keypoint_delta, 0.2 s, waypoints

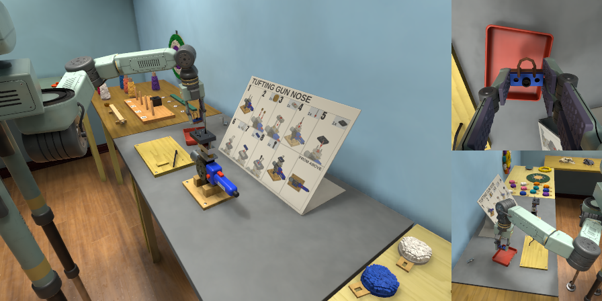R -119 388 948, 8 99 11, 91 -12 40, 37. Base. Camera 476, 0 49 87, 100 0 0

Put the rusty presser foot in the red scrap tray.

R504522514491497477474508481 B500500500
